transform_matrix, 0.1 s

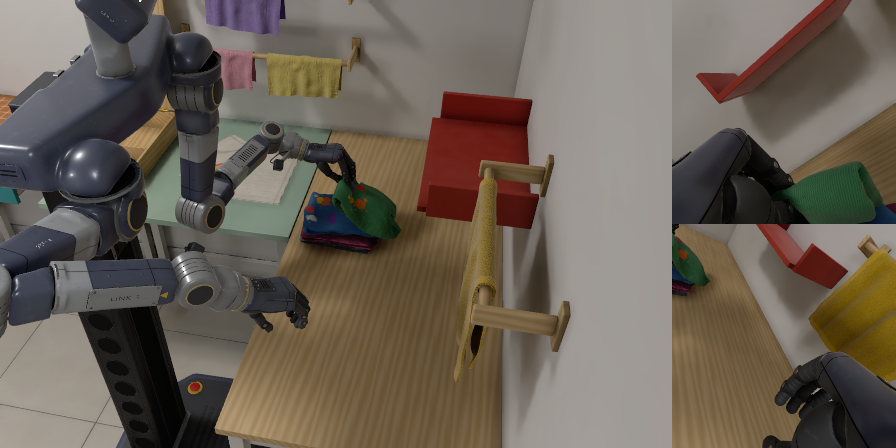R 358 -211 1113, 11 10 -99, 76 63 14, 30, tips 15 24 124, 21 69 125, 4 69 125, -13 70 122, -28 72 109. L 387 411 982, 56 0 -83, -83 -1 -56, 0, tips 12 -36 125, 21 -50 126, 3 -53 126, -12 -47 122, -28 -49 110. Base. Camera 591 -945 1982, -13 75 -64, 99 17 0
right matrix: -0.641 0.760 0.106 0.358 0.768 0.634 0.095 -0.211 0.005 0.143 -0.990 1.113; gripper: 0.030; thumb: 0.015 0.024 0.124; index: 0.021 0.069 0.125; middle: 0.004 0.069 0.125; ring: -0.013 0.070 0.122; little: -0.028 0.072 0.109
left matrix: 0.007 -0.826 0.564 0.387 -1.000 -0.008 0.000 0.411 0.004 -0.564 -0.826 0.982; gripper: 0.000; thumb: 0.012 -0.036 0.125; index: 0.021 -0.050 0.126; middle: 0.003 -0.053 0.126; ring: -0.012 -0.047 0.122; little: -0.028 -0.049 0.110
base: 0.000 0.000 0.000

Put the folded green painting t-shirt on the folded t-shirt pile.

right matrix: -0.641 0.760 0.107 0.358 0.768 0.633 0.096 -0.211 0.005 0.144 -0.990 1.113; thumb: 0.015 0.025 0.124; index: 0.021 0.069 0.126; middle: 0.004 0.070 0.125
left matrix: -0.002 -0.817 0.577 0.369 -1.000 0.001 -0.002 0.411 0.001 -0.577 -0.817 0.969; thumb: 0.020 -0.074 0.106; index: 0.019 -0.031 0.116; middle: 0.005 -0.041 0.120
